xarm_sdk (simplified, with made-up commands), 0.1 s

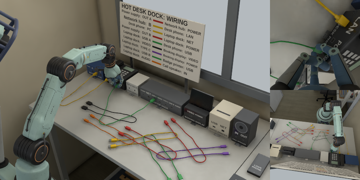R 618 93 46, 16 0 -99, 99 -4 16, 22, tips 0 29 102, 13 3 148, -14 4 148. Base. Camera -504 -1129 1179, 59 56 -58, 65 -75 -7
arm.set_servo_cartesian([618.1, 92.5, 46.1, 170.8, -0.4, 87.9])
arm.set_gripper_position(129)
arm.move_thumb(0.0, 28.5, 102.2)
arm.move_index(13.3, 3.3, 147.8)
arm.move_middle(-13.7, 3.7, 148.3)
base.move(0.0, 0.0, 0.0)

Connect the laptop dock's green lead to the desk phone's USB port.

arm.set_servo_cartesian([620.9, 91.1, 46.5, 168.2, -0.5, 90.2])
arm.set_gripper_position(38)
arm.move_thumb(0.0, 28.4, 101.7)
arm.move_index(-9.2, 1.8, 136.9)
arm.move_middle(8.3, 2.9, 138.1)
base.move(0.1, 0.0, 0.0)
